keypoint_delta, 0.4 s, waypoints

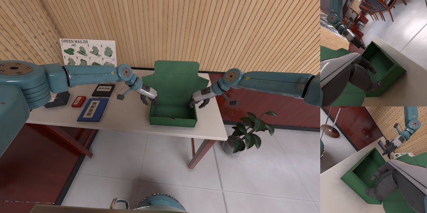R 192 467 409, 1 99 17, -100 0 9, 15, tips 15 25 124, 15 68 126, 6 43 77. L -51 465 429, 2 99 17, -100 0 8, 15, tips 15 -26 125, 16 -68 126, 6 -44 75. Base. Head 3 49. Camera 1357, 0 75 66, 100 0 0

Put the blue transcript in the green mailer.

R499499500495500500504500499t500500500i500500500m500500498 L500500499505500499496500500t500500500i500500500m500500500 B500500500 E500500
